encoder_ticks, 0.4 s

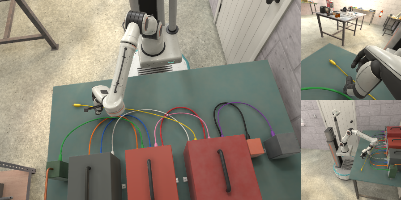R joints 22 30 76 -79 122 120, 517 -378 887, 6 -43 -90, -99 -13 0, 19, tips 24 38 154, 24 95 156, 9 62 105, -14 57 94, -30 55 84. Torso joints 310. Base. Camera 1034 -56 2021, -40 -1 -92, 13 99 -7
2298,2388,2912,1149,3431,3412,19,24,38,154,24,95,156,9,62,105,-14,57,94,-30,55,84,310,0,0,2048

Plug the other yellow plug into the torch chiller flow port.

2399,2456,2828,1135,3473,3393,19,24,37,155,24,94,156,8,61,105,-14,58,94,-30,56,84,310,0,0,2048
